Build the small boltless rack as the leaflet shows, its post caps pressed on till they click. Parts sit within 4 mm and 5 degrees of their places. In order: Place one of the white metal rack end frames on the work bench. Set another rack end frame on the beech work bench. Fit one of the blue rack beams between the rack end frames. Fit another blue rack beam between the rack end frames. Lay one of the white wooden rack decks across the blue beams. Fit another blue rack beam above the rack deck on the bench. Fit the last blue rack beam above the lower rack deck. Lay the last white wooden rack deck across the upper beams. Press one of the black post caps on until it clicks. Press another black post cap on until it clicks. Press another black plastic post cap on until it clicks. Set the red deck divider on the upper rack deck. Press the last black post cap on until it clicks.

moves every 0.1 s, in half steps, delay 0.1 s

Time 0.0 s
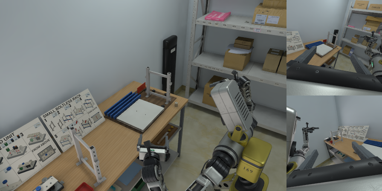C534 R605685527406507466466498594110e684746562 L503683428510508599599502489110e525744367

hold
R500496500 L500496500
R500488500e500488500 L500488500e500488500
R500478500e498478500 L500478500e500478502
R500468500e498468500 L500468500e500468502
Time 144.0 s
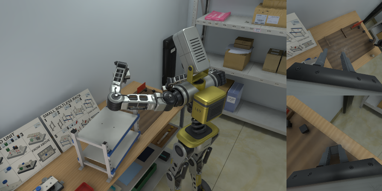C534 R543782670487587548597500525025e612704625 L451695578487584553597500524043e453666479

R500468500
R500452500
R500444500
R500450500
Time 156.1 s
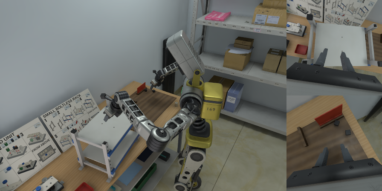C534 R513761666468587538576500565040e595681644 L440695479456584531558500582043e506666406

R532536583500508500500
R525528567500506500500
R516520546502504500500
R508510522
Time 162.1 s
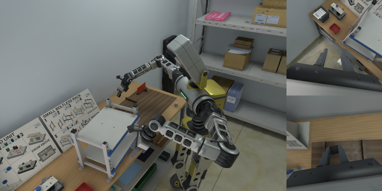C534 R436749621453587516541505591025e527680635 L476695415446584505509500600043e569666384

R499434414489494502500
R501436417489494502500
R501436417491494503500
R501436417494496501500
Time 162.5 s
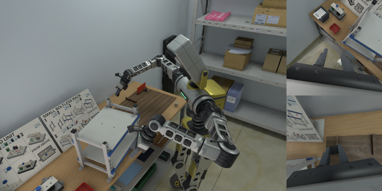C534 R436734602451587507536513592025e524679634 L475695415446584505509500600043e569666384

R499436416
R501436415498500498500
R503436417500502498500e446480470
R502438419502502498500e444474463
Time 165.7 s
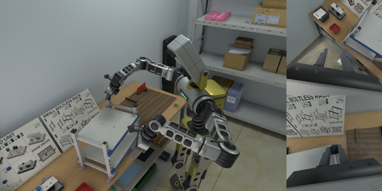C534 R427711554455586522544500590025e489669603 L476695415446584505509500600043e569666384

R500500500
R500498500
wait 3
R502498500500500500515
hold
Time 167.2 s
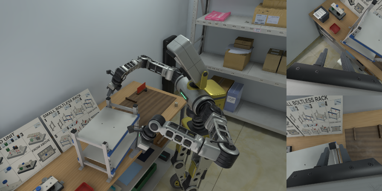C534 R434702557455588519547505588030e493667609 L476695415446584505509500600043e569666384

R532516585481522505500
R528534590483524505500
R527540590487526504500
R527544588487526504500
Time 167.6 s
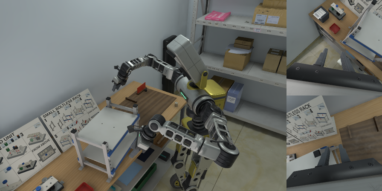C534 R440708576455588516562518576030e508673624 L476695415446584505509500600043e569666384

R527542588487526506500
R528542590489526506500
R529544588489526504500
R527544588487526504500
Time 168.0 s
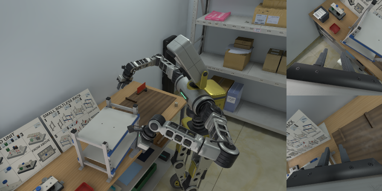C534 R447717596455588516575528560030e526678634 L476695415446584505509500600043e569666384

R527542588487524504500
R528542590489526504500
R528544590489526504500e571512513 Le500498500
R529544588491528503500e561510509
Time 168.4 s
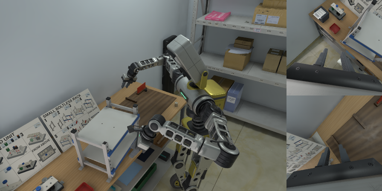C534 R453727616455588517584535542030e542680638 L476695415446584505509500600043e569666384

R529544588494530499500e544506504
R530542585499532492500e526500503
R528538580504534489500e506502499
R527538576506532487500
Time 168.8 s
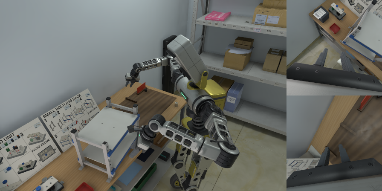C534 R460736635464590526593532520030e549681639 L476695415446584505509500600043e570666384

R527536574506532487500
R528534572505532485500
R528534572505532485500
R528536572506532487500
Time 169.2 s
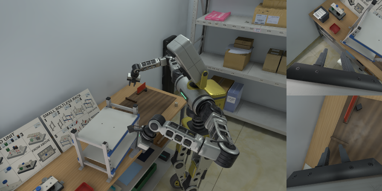C534 R466744651482592536598521497030e546680639 L476695415446584505509500600043e570666384

R528536570506532487500
R530534570506532487500
R528534570504532487500
R528534570504532487500
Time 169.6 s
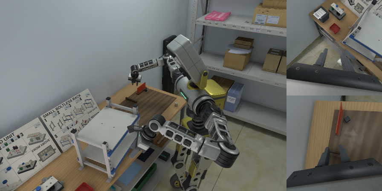C534 R472752667501591542596511474030e540679638 L476695415446584505509500600043e570666384

R528534570504532487500
R528536570507532485500
R527534566506530487500
R523526555504526489500
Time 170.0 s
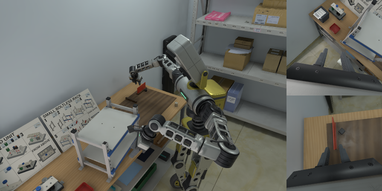C534 R478760682521588542587503452030e529681635 L475695415446584505509500600043e570666384

R517518542503520492500
R508510522503510496500
R503504509
hold
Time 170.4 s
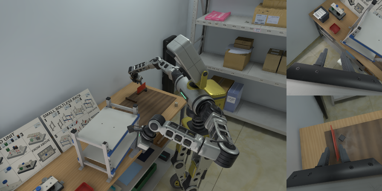C534 R481762687528587541583500444030e522683633 L475695415446584505509500600043e570666384

hold
hold
R507518507
R514538515500502500500
R515546521
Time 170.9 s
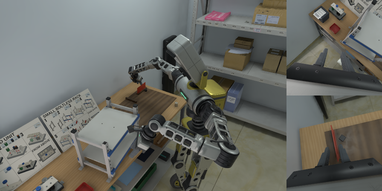C534 R482765689528587541583500444030e520685632 L476695415446584505509500600043e570666384

R513544521
R513540519
R511534516
R506520509
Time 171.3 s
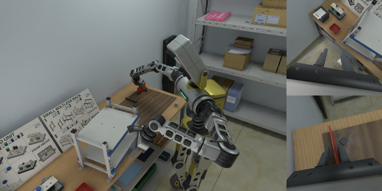C534 R485775693528587541582500443030e516692628 L476695415446584505509500600043e570666384

hold
R500500500
R500500500500500500470
hold
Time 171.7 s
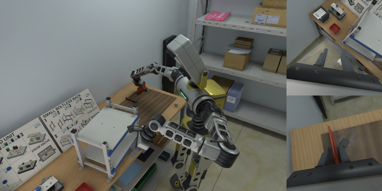C534 R486776694528587541582500443030e515693628 L476695415446584505509500600043e570666384

hold
hold
R500496500
R500484500
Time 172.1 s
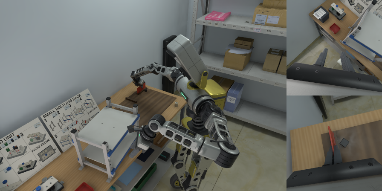C534 R485776694528587541582500443003e515692628 L475695415446584505509500600043e570666384

R502468500
R500452500
R500444500
R500450500
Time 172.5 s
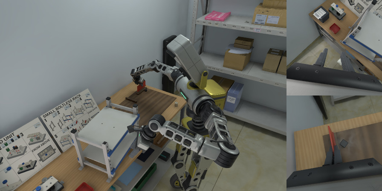C534 R485767694528587541582500443003e521685632 L476695415446584505509500600043e569666384

R500460500
R500478500
hold
hold
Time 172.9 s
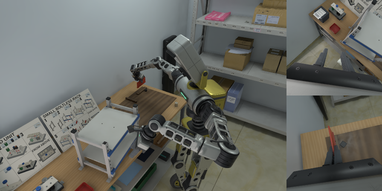C534 R486761694528587541582500443003e524683633 L476695415446584505509500600043e569666384

R492490476497492504500
R483478448497482508500
R477466427496476513500
R471460413493470515500e578494520 Le500498500
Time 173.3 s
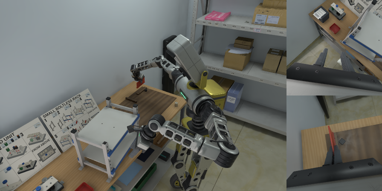C534 R483758686521588542587503451003e534680637 L476695415446584505509500600043e569666384

R468458407493468517500
R469460403491468517500
R471458403491468517500
R469458403493468517500
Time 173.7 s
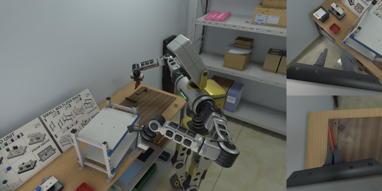C534 R475747663496592539596515475003e548680639 L475695415446584505509500600043e570665384

R468458405493468515500
R469458403491468515500e518510499
R469458403491468517500
R471456403491468517500
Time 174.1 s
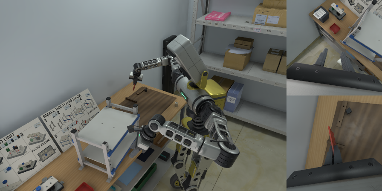C534 R468738642476592531596526498003e552681639 L475695415446584505509500600043e570665384

R471456401491468515500
R471456401493468515500
R471456401493470515500
R471456401494472511500
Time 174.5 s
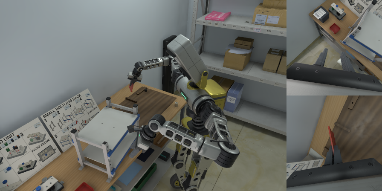C534 R462728620459589519591538519003e550681639 L475695415446584505509500600043e570665384

R473458402497472508500
R473458402497474504500
R475458402498476500500
R475458402498476498500
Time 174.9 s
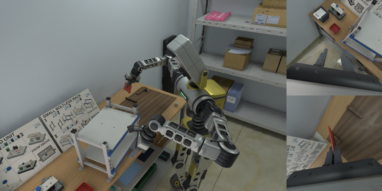C534 R456719601453588509585541534003e538679638 L476695415446584505509500600043e570665384

R475458404500476500500
R476458404500476500500
R477458402500476500500
R475456402500476500500e425470462
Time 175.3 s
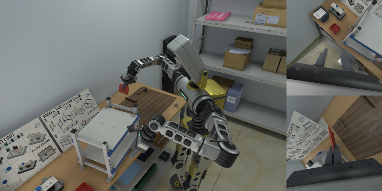C534 R450709577453588500576540550003e520676632 L476695415446584505509500600043e570665384

R477458402498476498500e427468456
R476456404498476500500e432470451
R476460404500476500500
R477458402500476500500
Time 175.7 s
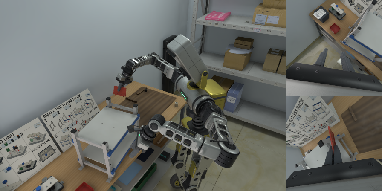C534 R445701558455589492568540562003e505669621 L476695415446584505509500600043e570666384

R477464400502476498500
R475474400506478499500
R475492402514482501500
R476512404522484502500
